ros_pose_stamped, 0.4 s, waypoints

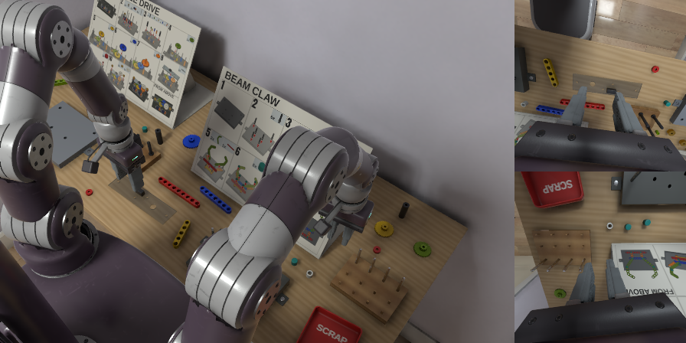R 473 -161 133, 0 0 -100, -17 98 0, 22. L 288 299 132, -1 -1 -100, 0 100 -1, 45. Base. Camera -68 -377 1029, 49 40 -78, 64 -77 0
right_pose: {position: {x: 0.4732, y: -0.1607, z: 0.1326}, orientation: {x: 0.087, y: -0.996, z: 0.002, w: 0.001}}
right_gripper: {position: 0.0225}
left_pose: {position: {x: 0.2885, y: 0.2988, z: 0.1323}, orientation: {x: 0.001, y: -1.000, z: 0.003, w: 0.004}}
left_gripper: {position: 0.0449}
base: {forward: 0.0000, left: 0.0000, turn_left: 0.000}

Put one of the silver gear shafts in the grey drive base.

right_pose: {position: {x: 0.5039, y: -0.2055, z: 0.1091}, orientation: {x: -0.002, y: -1.000, z: 0.002, w: -0.004}}
left_pose: {position: {x: 0.2886, y: 0.2986, z: 0.1323}, orientation: {x: 0.001, y: -1.000, z: 0.003, w: 0.005}}
